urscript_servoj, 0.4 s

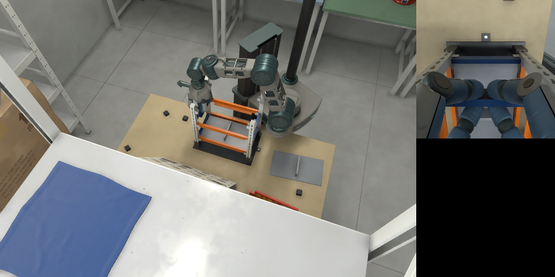R joints 61 84 15 94 0 72 140, -170 -363 241, 2 1 -100, 26 97 1, 14, tips 0 -16 157, 16 0 157, 0 17 157, -17 0 157. Torso joints 588. Base. Camera 629 -901 1481, -43 31 -85, 63 78 -4
servoj([1.0613, 1.4703, 0.2605, 1.6473, -0.0022, 1.2527, 2.4457])
rq_move(232)
set_thumb([0.000, -0.016, 0.157])
set_index([0.016, 0.000, 0.157])
set_middle([0.000, 0.017, 0.157])
set_ring([-0.017, 0.000, 0.157])
set_torso([0.588])
set_base([0.000, 0.000, 0.0000])

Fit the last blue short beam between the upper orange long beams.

servoj([1.0535, 1.4841, 0.2771, 1.6739, -0.0072, 1.2099, 2.4365])
rq_move(255)
set_thumb([0.000, -0.004, 0.151])
set_index([-0.004, 0.000, 0.146])
set_middle([0.000, -0.002, 0.146])
set_ring([0.003, 0.000, 0.146])
set_base([0.000, 0.000, 0.0003])
